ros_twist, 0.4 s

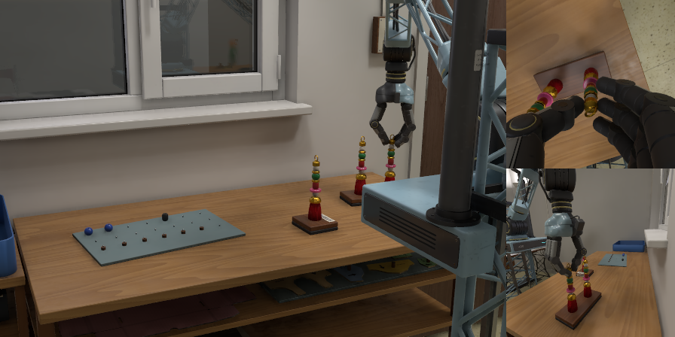R 744 -255 195, 0 0 -100, -48 -88 0, 15, tips 0 -20 175, 30 15 177, 0 18 178, -30 15 177. Base. Camera -875 940 629, 88 -39 -26, -41 -91 0

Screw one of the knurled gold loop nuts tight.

twist: {linear: {x: 0.001, y: 0.002, z: 0.000}, angular: {x: 0.01, y: -0.01, z: -1.77}}
gripper: {position: 0.001}
thumb: {thumb_x: 0.000, thumb_y: 0.000, thumb_z: 0.000}
index: {index_x: 0.000, index_y: 0.000, index_z: 0.000}
middle: {middle_x: 0.000, middle_y: -0.003, middle_z: -0.001}
ring: {ring_x: 0.000, ring_y: 0.000, ring_z: 0.000}
cmd_vel: {linear: {x: 0.000, y: 0.000}, angular: {z: 0.000}}
